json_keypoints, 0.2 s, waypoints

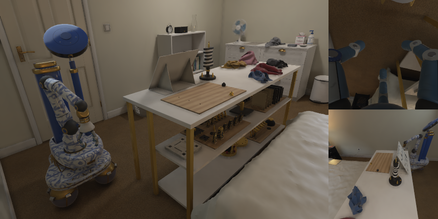R 326 35 548, 14 0 -99, 22 97 3, 80, tips 0 -48 146, 41 24 147, -42 24 146. Base. Camera 1486 -334 1249, -69 60 -40, 67 74 -5
{"arm": {"points": [309.3, 35.2, 667.2, 314.9, -13.3, 546.8, 337.2, 83.9, 550.0], "thumb": [0.0, -47.9, 146.3], "index": [41.3, 24.2, 146.7], "middle": [-41.5, 23.9, 146.5]}, "base": [0.0, 0.0, 0.000]}

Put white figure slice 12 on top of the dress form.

{"arm": {"points": [309.1, 35.5, 667.4, 314.7, -13.1, 547.0, 337.0, 84.1, 550.1], "thumb": [0.0, -47.4, 147.0], "index": [42.0, 24.0, 147.0], "middle": [-41.5, 23.8, 147.0]}, "base": [34.2, -25.3, 0.000]}
